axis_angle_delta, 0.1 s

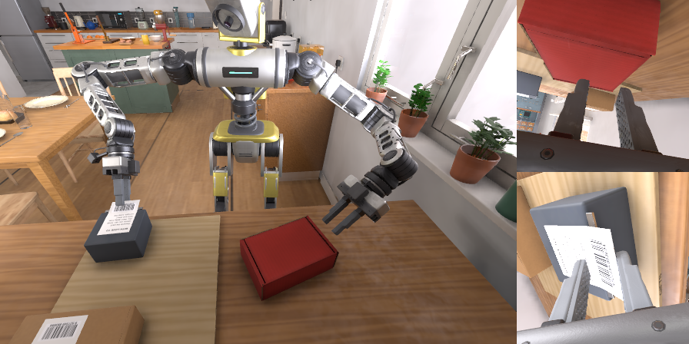R 435 -316 104, 63 11 -77, -75 -13 -64, 28. L 518 254 123, 33 -69 -65, 90 44 0, 28. Base. Camera 910 79 564, -81 -2 -59, -3 100 1

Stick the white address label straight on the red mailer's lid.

right position: 0.0 0.0 0.7; gripper: 1.8
left position: 0.0 0.0 0.0
base: 0.0 0.0 0.0
